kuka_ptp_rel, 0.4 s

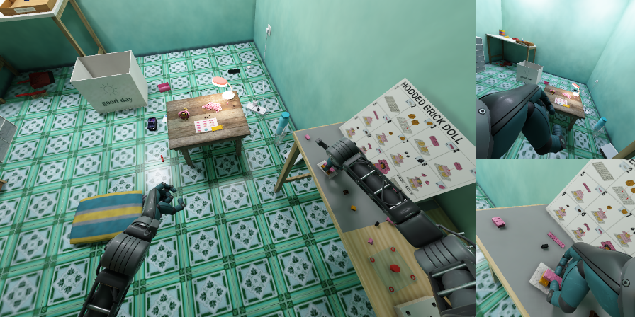R joints 15 48 -23 88 22 -85 87, 504 -480 775, -7 15 -99, 32 -93 -16, 4, tips 18 32 107, 19 59 108, 7 45 63, -10 43 56. L joints -9 31 -20 131 10 -54 81, 468 120 922, 31 -68 -67, -91 -42 1, 13, tips 18 -27 107, 17 -67 107, 6 -44 74, -10 -40 66. Torso joints 367. Base. Head -13 60. Camera 225 -15 1515, 49 -11 -87, -23 -97 0

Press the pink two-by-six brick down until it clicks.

R: PTP_REL {A1 -0.10, A2 -0.03, A3 -0.01, A4 -0.09, A5 -0.06, A6 0.17, A7 0.03}
R: GRIP(0.0)
L: PTP_REL {A1 0.05, A2 -0.03, A3 -0.02, A4 -0.03, A5 -0.01, A6 -0.01, A7 0.00}
L: GRIP(12.8)
